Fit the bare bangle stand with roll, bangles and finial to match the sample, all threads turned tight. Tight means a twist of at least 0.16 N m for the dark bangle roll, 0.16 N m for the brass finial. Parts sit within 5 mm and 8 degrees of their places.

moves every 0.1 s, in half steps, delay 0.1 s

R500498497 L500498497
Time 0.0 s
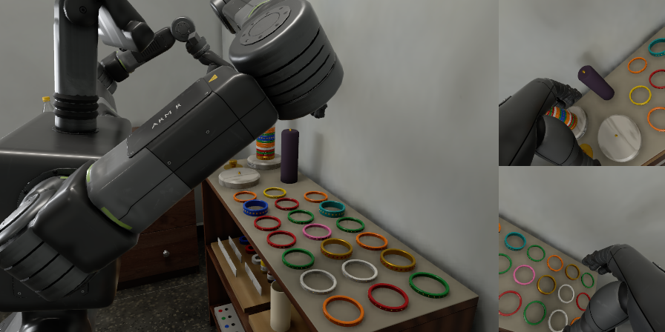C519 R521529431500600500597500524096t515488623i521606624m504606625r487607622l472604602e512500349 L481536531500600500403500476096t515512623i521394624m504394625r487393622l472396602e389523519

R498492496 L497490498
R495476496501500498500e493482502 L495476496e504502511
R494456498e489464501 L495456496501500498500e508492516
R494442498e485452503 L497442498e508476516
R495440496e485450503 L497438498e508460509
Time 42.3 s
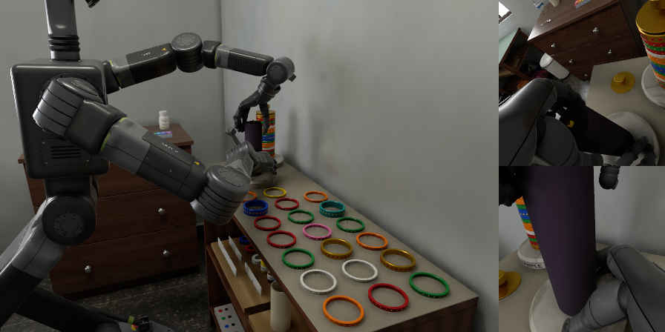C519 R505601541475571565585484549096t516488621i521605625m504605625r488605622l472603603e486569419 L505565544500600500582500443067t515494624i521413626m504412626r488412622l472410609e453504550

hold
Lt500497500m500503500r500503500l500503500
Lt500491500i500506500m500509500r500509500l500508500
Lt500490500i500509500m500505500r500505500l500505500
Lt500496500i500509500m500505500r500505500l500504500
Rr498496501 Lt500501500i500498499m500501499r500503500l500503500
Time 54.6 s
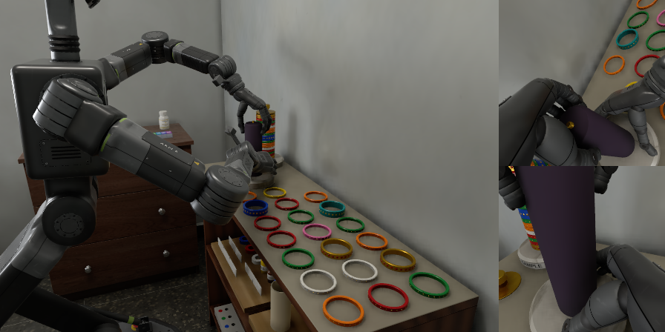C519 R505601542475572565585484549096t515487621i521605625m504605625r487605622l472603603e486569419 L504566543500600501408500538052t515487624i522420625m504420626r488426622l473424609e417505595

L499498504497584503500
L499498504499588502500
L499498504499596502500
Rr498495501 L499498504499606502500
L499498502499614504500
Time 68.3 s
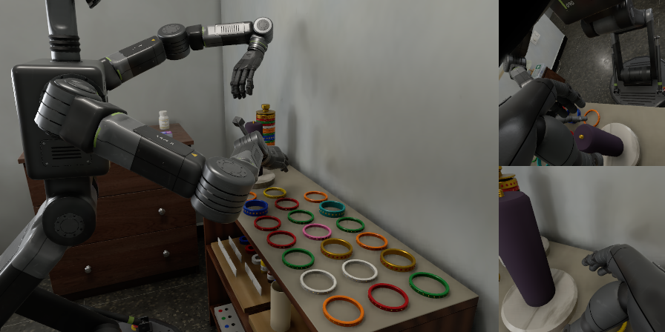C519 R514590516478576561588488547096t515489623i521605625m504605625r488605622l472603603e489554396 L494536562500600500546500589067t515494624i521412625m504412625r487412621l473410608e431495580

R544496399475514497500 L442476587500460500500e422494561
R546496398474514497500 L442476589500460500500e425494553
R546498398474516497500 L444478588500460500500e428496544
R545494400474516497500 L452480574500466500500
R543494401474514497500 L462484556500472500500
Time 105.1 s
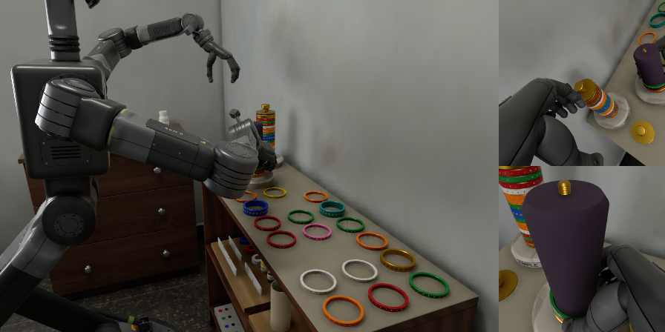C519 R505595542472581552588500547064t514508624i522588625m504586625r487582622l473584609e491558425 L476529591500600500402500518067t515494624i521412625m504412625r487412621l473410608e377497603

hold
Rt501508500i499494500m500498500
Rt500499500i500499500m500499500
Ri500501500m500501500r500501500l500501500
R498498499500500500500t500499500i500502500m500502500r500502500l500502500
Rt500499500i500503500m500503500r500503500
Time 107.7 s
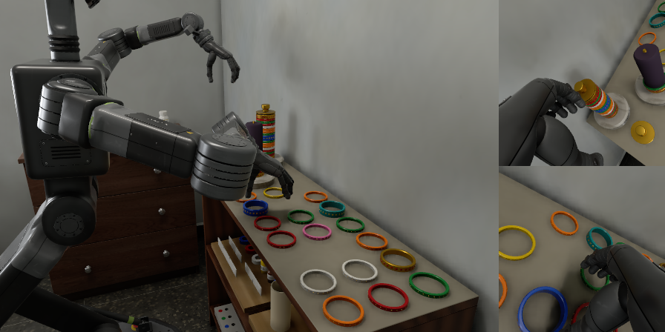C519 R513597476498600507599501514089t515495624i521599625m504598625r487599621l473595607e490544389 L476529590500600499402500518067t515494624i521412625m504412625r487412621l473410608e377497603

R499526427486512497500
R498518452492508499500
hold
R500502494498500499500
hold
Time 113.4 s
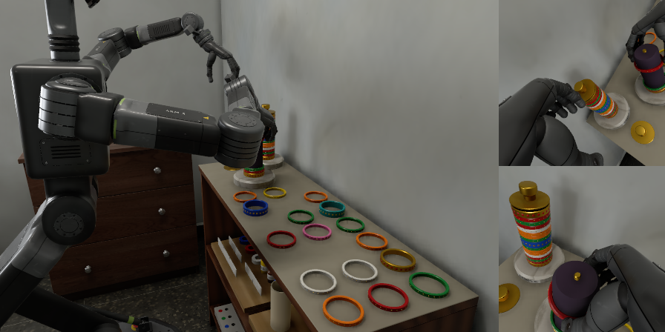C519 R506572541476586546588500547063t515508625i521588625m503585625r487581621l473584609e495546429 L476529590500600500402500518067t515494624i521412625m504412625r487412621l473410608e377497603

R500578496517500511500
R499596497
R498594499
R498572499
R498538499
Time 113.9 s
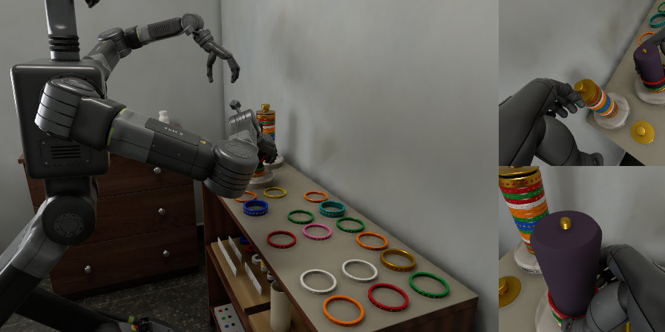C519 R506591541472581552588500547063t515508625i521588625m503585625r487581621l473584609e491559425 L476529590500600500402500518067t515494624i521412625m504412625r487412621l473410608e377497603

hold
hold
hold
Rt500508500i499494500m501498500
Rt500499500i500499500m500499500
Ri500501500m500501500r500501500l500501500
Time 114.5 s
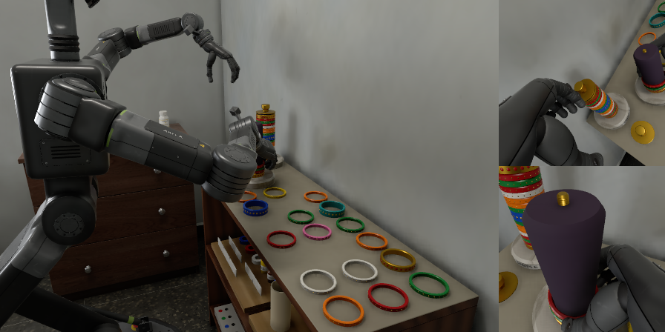C519 R506593541472581552588500547064t515507625i521588625m504585624r487581621l473584609e491560425 L476529590500600500402500518067t515494624i521412625m504412625r487412621l473410608e377497603

Rt500499500i500502500m500502500r500502500l500502500
Rt500499500i500503500m500503500r500503500l500503500
Rt500498500i500503500m500503500r500504500l500503500
Rt500492500i500508500m500509500r500513500l500509498
Rt500490500i500508500m500510501r500513500l500511497
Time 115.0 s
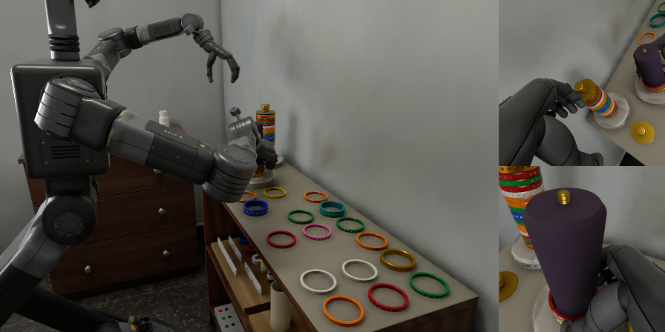C519 R505593541472581552588500547072t514504625i522592625m503589625r487586621l473588609e490560425 L476529590500600500402500518067t515494624i521412625m504412625r487412621l473410608e377497603

Ri500505500r500511500
Rm501503500l500505498
R506492485497500497500
R518482462489500494500
R530474435482502491500
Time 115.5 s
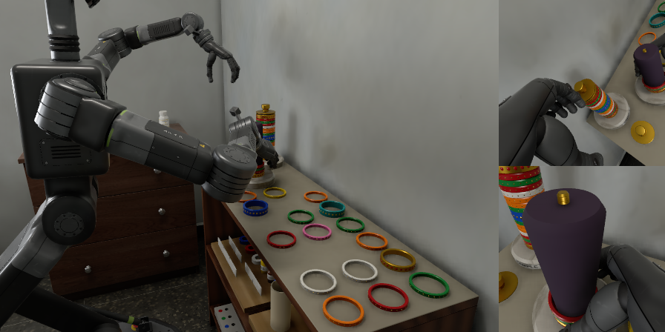C519 R506593540473582551588500547089t514495624i522599626m504598625r487599622l472599605e491558423 L476529591500600499402500518067t515494624i521412625m504412625r487412621l473410608e377497603

R537470411478502490500
R536476396480504491500
R531488388482506491500
R523500385485508494500
R520506382486510497500
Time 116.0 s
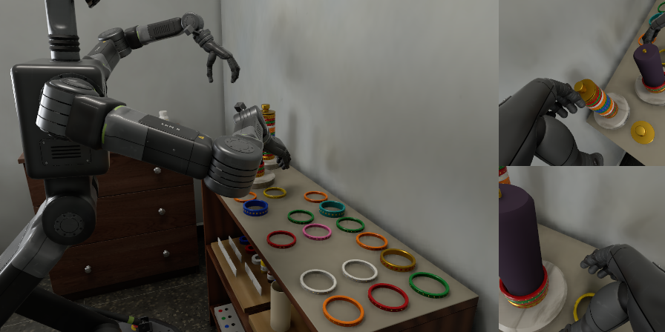C519 R515589516482591538590500543089t514495624i522599626m504598625r487599622l472599605e493550405 L476529590500600500402500518067t515494624i521412625m504412625r487412621l473410608e377497603

R519506384488510498500
R520508382486510497500
R521506384486510497500
R521506384488510498500
R522506382488510498500
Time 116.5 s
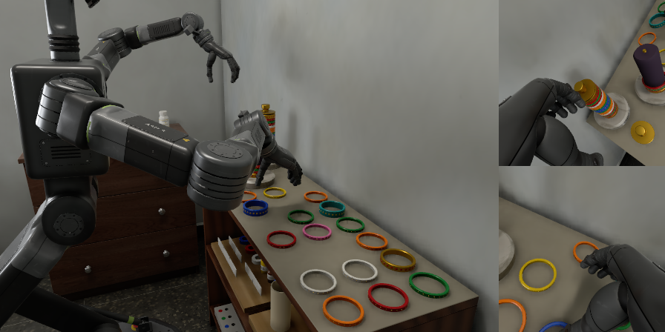C519 R521591487487595529594502535089t514495624i522599626m504598625r487599622l472599605e487545384 L476529590500600500402500518067t515494624i521412625m504412625r487412621l473410608e377497603

R520506382489510496500
R520506382487510495500
R519506384487510495500
R521506384486510497500
R521506384488510498500
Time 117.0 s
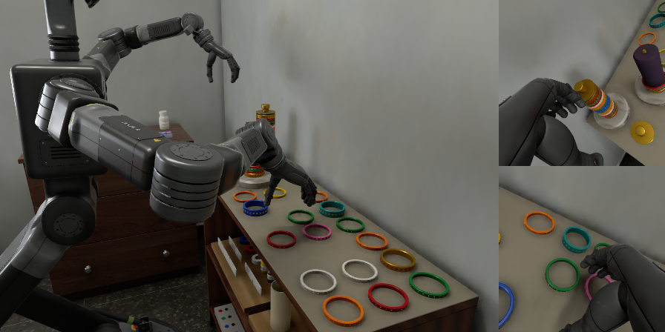C519 R526593458493598520596502526089t514495624i522599626m504598625r487599622l472599605e475540366 L476529590500600500402500518067t515494624i521412625m504412625r487412621l473410608e377497603

R521508384488510498500
R521508384489510496500
R521506384487512495500
R521508384486512497500
R521512386486510497500
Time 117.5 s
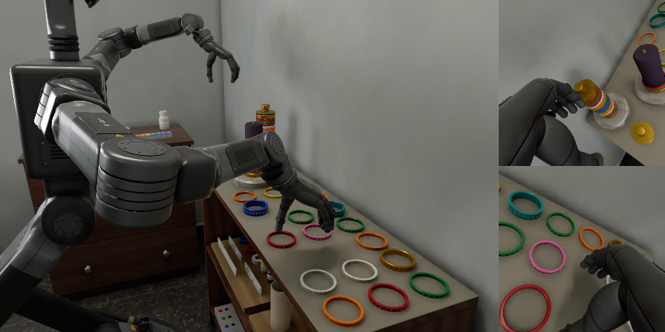C519 R532595429497599510598501517089t514495624i522599626m504598625r487599622l472599605e463534354 L476529590500600500402500518067t515494624i521412625m504412625r487412621l473410608e377497603

R520522388488510498500
R517526402489510496500
R514528420491508497500
R510520450494506498500
R504508478
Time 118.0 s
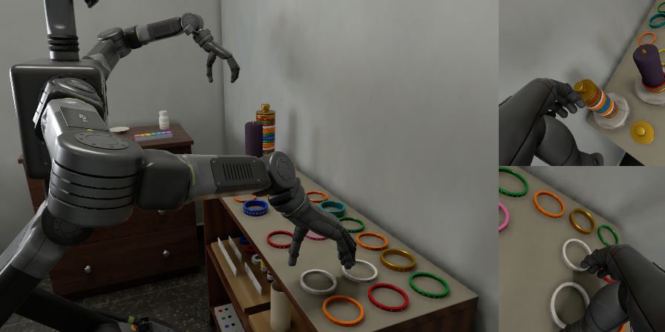C519 R536601404500600501600500510089t514495624i522599626m504598625r487599622l472599605e456531349 L476529590500600500402500518067t515494624i521412625m504412625r487412621l473410608e377497603

R500500494
hold
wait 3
R500500504
hold
hold
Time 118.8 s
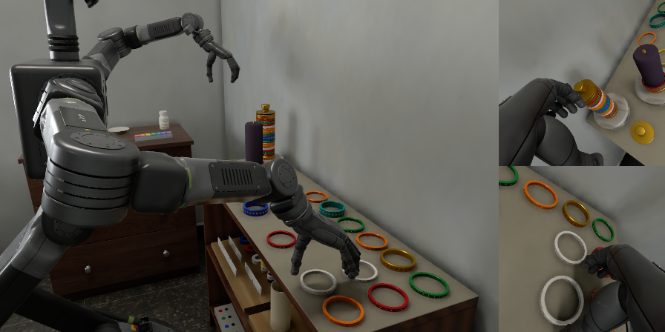C519 R537602403500600501600500509089t514495624i522599626m504598625r487599622l472599605e456532349 L476529590500600500402500518067t515494624i521412625m504412625r487412621l473410608e377497603

hold
R496516499t501502500i499498500m500497500r500497500l500498501
R494534500t501508500i499492500m500491500r500492500l500493503
R496540500t500511500i500489500m500487500r500488500l500490504
R499530502t500511500i500489500m500489501r500489500l500491503
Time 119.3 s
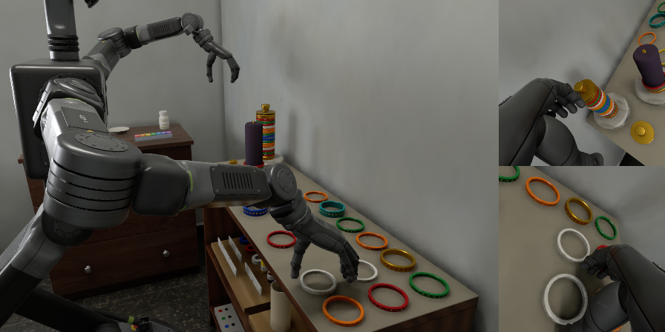C519 R536606403500600501600500509077t515500625i521593626m504592625r487593622l472594607e457533350 L476529590500600500402500518067t515494624i521412625m504412625r487412621l473410608e377497603

R500518500t500504500i500496500m500495500r500495500l500494501
Rt501500500i500501500m499500500r500496500l500495500
Rt500508500i500497500m500499500r500497500
Rt501517500i500492500m500497500
Rt501521499i500490500m500495500
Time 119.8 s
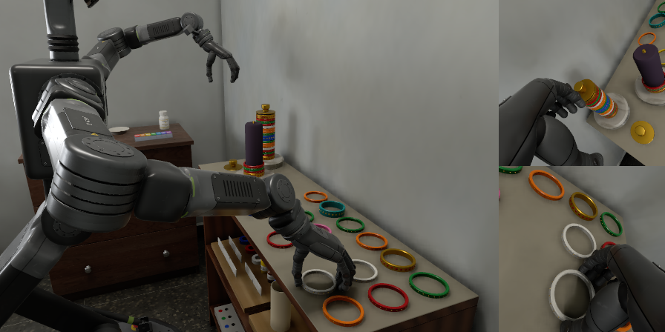C519 R536609403500600501600500509065t515506625i521587626m504586625r487583622l472584609e457533350 L476529590500600500402500518067t515494624i521412625m504412625r487412621l473410608e377497603

R498500499
R498476499t501520498i499488499m500493499r500498500l500498500
R498450506500498500500m500492499
R495428530500496500500
R485426558500496500500
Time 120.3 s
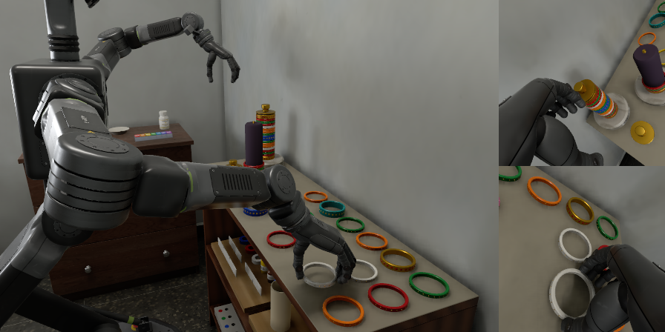C519 R536601405500600501600500510064t515508624i521588625m503585625r487581622l472582609e456532349 L476529590500600500402500518067t515494624i521412625m504412625r487412621l473410608e377497603

R480436584500494500500t500518499m501493500
R477450596500492500500t500516499i500489500m501494500
R477456602500490500500i500490500e549512535
R476456606500490500500t500515499e554508539
R477458604500492500500
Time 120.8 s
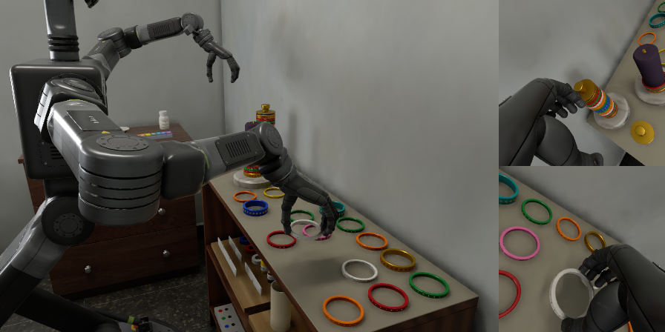C519 R531588428500600501599500516064t515507624i521588625m504586626r487581622l472582609e465534356 L476529590500600500402500518067t515494624i521412625m504412625r487412621l473410608e377497603

R476458606499492502500t501514499
R476458606499492502500i499491500
R476456606500490500500
R475456604500490500500
R475456604500490500500m500495499
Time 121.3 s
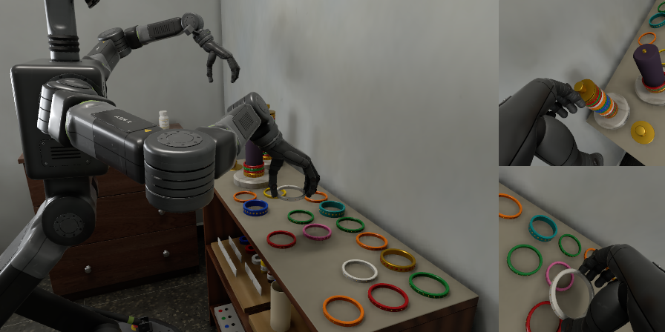C519 R525578455500600500597500524064t515507624i521587625m504585626r487581622l472582609e481536372 L476529590500600500402500518067t515494624i521412625m504412625r487412621l473410608e377497603

R475456604500492500500
R477458602500492500500
R475458604500492500500
R475456604502490501500
R475456604503490499500
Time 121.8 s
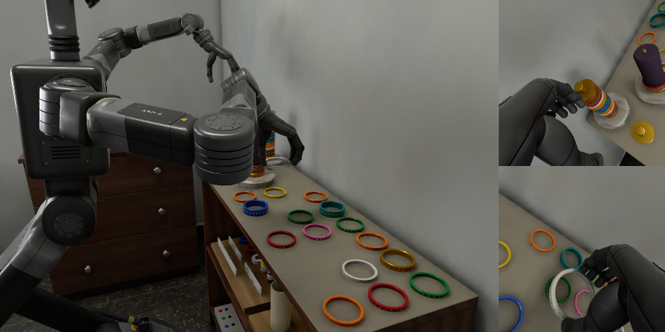C519 R519568481499600500595501531064t515507624i521587625m504585625r487581622l472582609e493535395 L476529590500600500402500518067t515494624i521412625m504412625r487412621l473410608e377497603

R475456602501492498500
R475458602500492500500
R475456604500492500500
R473458601501490498500
R473458601501490498500
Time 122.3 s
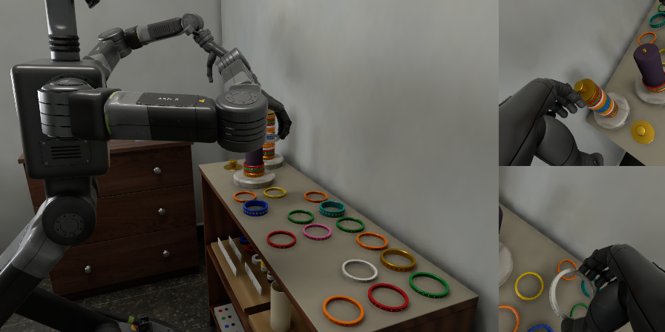C519 R513557507500600500593500538064t515507624i521587625m504585625r487581622l472582609e498528421 L476530591500600500402500518067t515494624i521412625m504412625r487412621l473410608e377497603

R475464602503490499500
R474470606502492501500
R473482607502492501500
R475488604501492498500
R479494586501492498500
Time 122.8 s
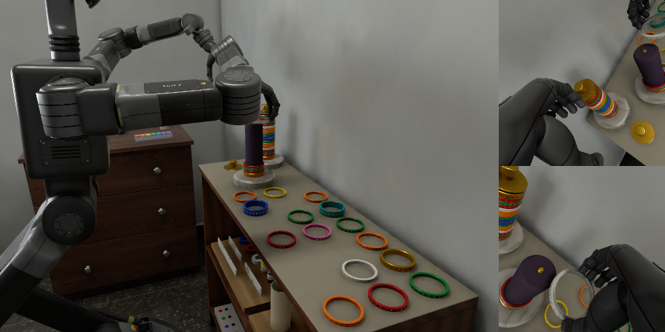C519 R507552534500600500589501545064t515507624i521587625m504585625r487581622l472582609e494522445 L476529591500600500402500518067t515494624i521412625m504412625r487412621l473410608e377497603

R484496562503494499500
R491498531
R497498509
hold
hold
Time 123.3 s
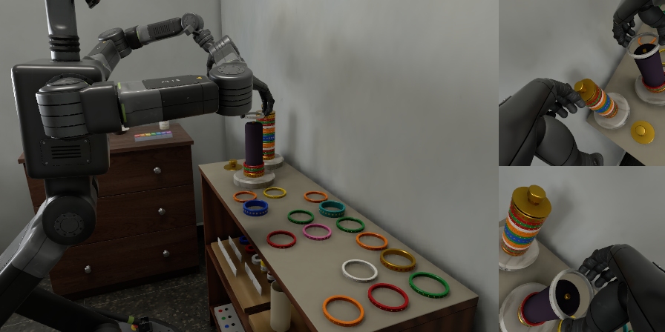C519 R505551543500600501588500547064t515507624i521587625m504585625r487581622l472582609e492521453 L476529590500600500402500518067t515494624i521412625m504412625r487412621l473410608e377497603

hold
hold
hold
R498496493
hold
Rt500513499m501495499
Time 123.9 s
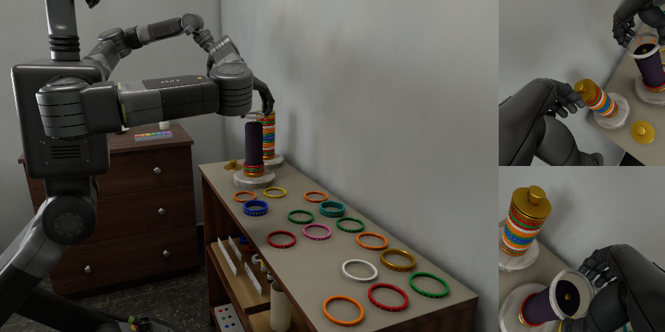C519 R505551542500600501588500547064t515507624i521587625m504585625r487581622l472582609e492521452 L476529591500600500402500518067t515494624i521412625m504412625r487412621l473410608e377497603

hold
hold
R501516498
R501534498
R501544498t500513500i500492500
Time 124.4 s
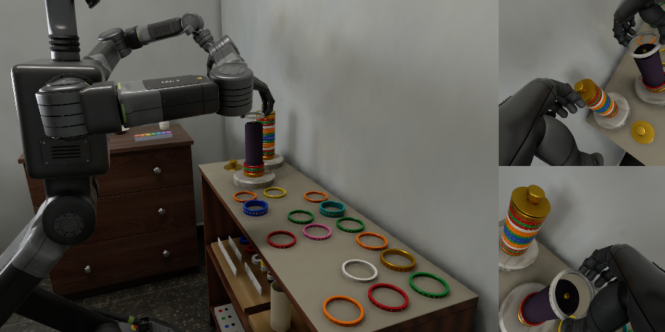C519 R505553542500600501588500547064t515507624i521587625m504585625r487581622l472582609e492523452 L476529591500600500402500518067t515494624i521412625m504412625r487412621l473410608e377497603

R501540498i500493500
R500532496509500505500t501512500e505534487
R500524494519500511500t501513500i499492500e510540474
R502520490529500515500t501515499e513552454
R504524489532500516500i499491500e512554449
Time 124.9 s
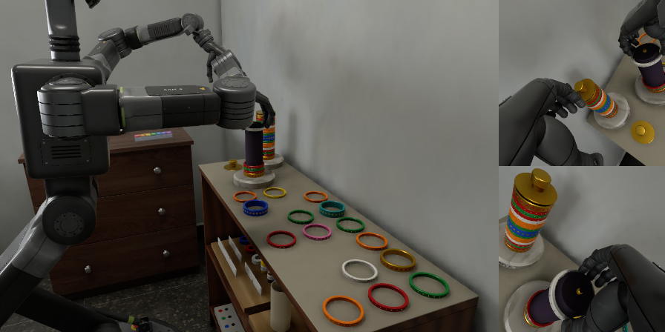C519 R505562542495600509588500547064t514506624i521587625m504585625r487581622l472582609e494531447 L476529591500600499402500518067t515494624i521412625m504412625r487412621l473410608e377497603

R503526491535500519500
R503528492535500519500t501515500
R501528492535500519500
R501530492535500519500
R501532492534500517500t501516499
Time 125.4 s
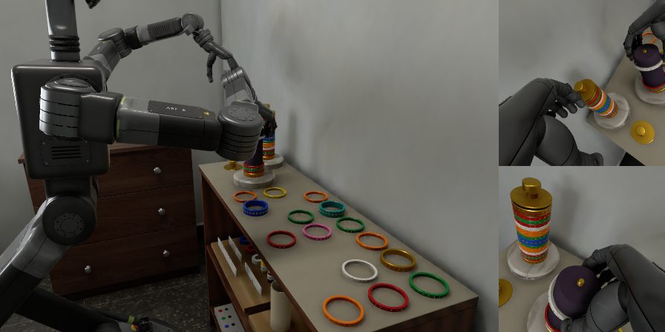C519 R506569542480591537588500547064t515507625i521587625m504585624r487581622l472582609e495546433 L476529590500600500402500518067t515494624i521412625m504412625r487412621l473410608e377497603

R501540492531500515500t501519499i499489500m500494500
R500566494520500509500t501520499
R499590497
R498590499i500488500m501493500
R498572499t500520498
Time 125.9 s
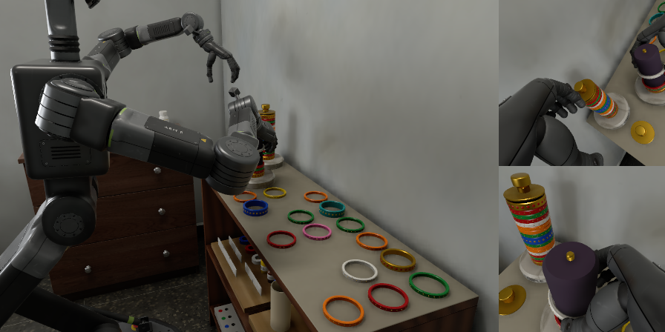C519 R506584541473581552588500547064t515507625i521588626m504585625r487581622l472582609e491559426 L476529590500600500402500518067t515494624i521412625m504412625r487412621l473410608e377498603

R498538499
hold
hold
hold
Rt501508500i499499500m500495499
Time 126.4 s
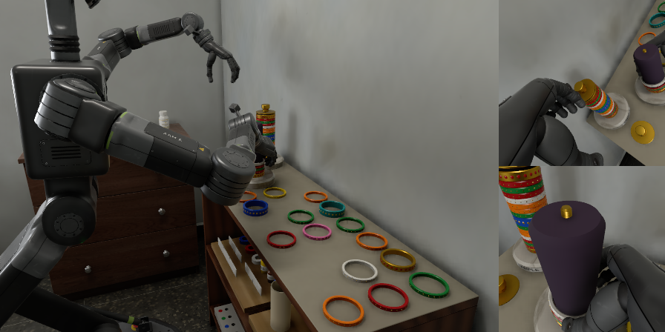C519 R505591541473581552588500547060t514509624i521583626m504587626r487581622l472582609e490562426 L476529590500600500402500518067t515494624i521412625m504412625r487412621l473410608e377497603

Rt500498500i500505500m500499499
Rt500497500i500506500m500500499r500501500l500501500
Rt500497500i501506500m501500500r500502500l500502500
Rt500498500i500504500m501501500r500503500l500503500
Rt500497500i500503500m500503500r500504500l500503500
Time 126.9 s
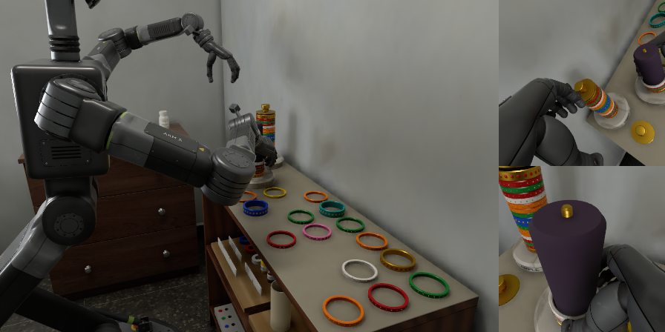C519 R505591542473581552588500547068t514505624i522589626m505588625r487582622l472584609e490562426 L476529591500600499402500518067t515494624i521412625m504412625r487412621l473410608e377497603

Rt500492500i500509500m500509500r500513500l500511498
Rt501490500i500509500m499510500r500514500l500513496
Ri500505499r500511500
hold
R505494487496500499500
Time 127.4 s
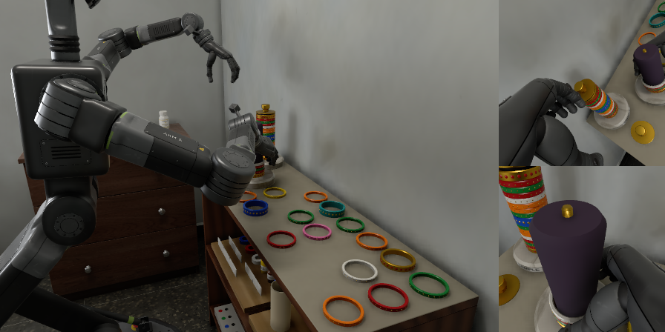C519 R505591542473581552588500547088t515495624i522598626m504598625r487598622l473595607e490562426 L476529590500600500402500518067t515494624i521412625m504412625r487412621l473410608e377497603

R516486468491500497500
R530476447484500492500
R543470430477500487500
R557480427473500486500
R570500436469502485500
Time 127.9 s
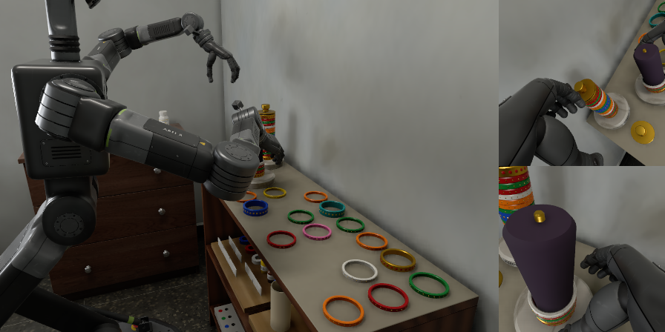C519 R512587531478588542588500547089t515495624i522598625m504598625r487599622l473595607e493553419 L476529590500600500402500518067t515494624i521412625m504412625r487412621l473410608e377497603

R581518447468502484500
R585524455468502484500e506478513
R587526455469502485500
R585528455473502486500
R583530454475502487500
